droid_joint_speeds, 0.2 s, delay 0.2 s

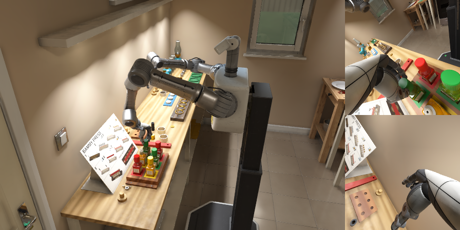R joints 48 68 -35 108 74 -68 16, 682 -335 1163, 0 0 -100, 88 48 0, 104, tips 9 -10 133, 25 112 135, 6 113 135, -11 113 131. L joints 112 29 -138 96 -159 -31 -121, 522 61 993, 0 -1 -100, 35 94 -1, 24, tips 15 -28 134, 26 -69 135, 7 -68 135, -11 -47 59. Torso joints 850. Base. Camera 61 1365 1915, 19 -86 -48, -98 -22 0

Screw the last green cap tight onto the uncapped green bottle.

[0.00, 0.00, 0.00, -0.02, 0.01, 0.01, -0.02, 0.00, 0.000, 0.000, 0.000, 0.000, 0.000, 0.000, 0.000, 0.000, 0.000, 0.000, 0.000, 0.000, 0.00, -0.01, 0.00, -0.01, 0.00, -0.01, 0.01, 0.92, 0.000, 0.000, 0.000, 0.000, 0.000, 0.000, 0.000, 0.000, 0.000, 0.000, 0.000, 0.000, 0.000, 0.000, 0.000, 0.00]
